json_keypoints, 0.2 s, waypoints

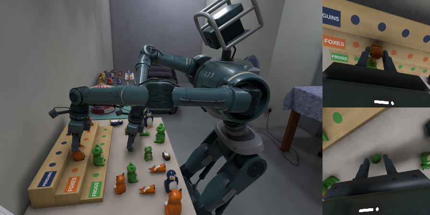R 451 13 39, 20 -5 -98, -25 -97 0, 41. L 660 124 115, 20 0 -98, 1 -100 0, 37. Base. Camera 443 837 558, -15 -91 -38, -99 15 3
{"right": {"points": [427.4, 18.9, 156.2, 458.8, 42.4, 38.8, 443.5, -16.4, 38.7]}, "left": {"points": [635.7, 124.2, 232.6, 660.2, 95.5, 115.1, 659.8, 152.6, 115.0]}, "base": [0.0, 0.0, 0.000]}

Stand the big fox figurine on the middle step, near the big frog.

{"right": {"points": [427.5, 18.9, 156.4, 456.0, 31.6, 38.9, 446.4, -5.6, 38.8]}, "left": {"points": [635.5, 124.2, 232.3, 659.9, 88.6, 114.8, 659.4, 159.7, 114.7]}, "base": [0.2, -0.1, 0.000]}
